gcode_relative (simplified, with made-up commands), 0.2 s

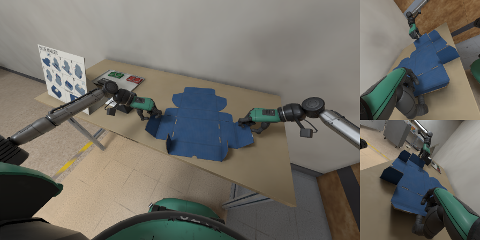R 486 -223 852, 2 17 -99, 23 96 17, 16, tips 17 26 103, 17 70 108, 6 43 74, -10 40 66, -21 39 59. L 478 225 852, 3 -16 -99, -26 95 -16, 16, tips 17 -26 103, 17 -70 108, 6 -44 74, -10 -40 66, -21 -39 60. Base. Head 10 45. Camera 123 14 1311, 62 12 -77, 17 -98 -2

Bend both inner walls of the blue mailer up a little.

T1 G91 G1 X-0.1 Y-20.8 Z-8.0 A-0.1 B-1.1 C1.2 S10.9
T2 G91 G1 X-0.3 Y21.0 Z-8.7 A-0.1 B-0.5 C-1.1 S12.0
